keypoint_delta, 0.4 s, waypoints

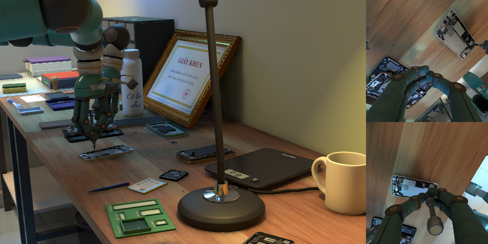R -224 324 1193, 1 100 0, -63 1 -77, 4, tips 0 -9 145, 12 9 146, -12 13 146. L -231 335 1341, -20 95 -23, -33 -29 -90, 0, tips 0 6 145, 12 -4 146, -12 -3 146. Base. Camera 391, -1 25 97, 100 2 0

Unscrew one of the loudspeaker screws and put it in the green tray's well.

R500499498502501482494501516t500521489i500489496m500478490 L500500500t500498499i500502499m500502500 B500500500
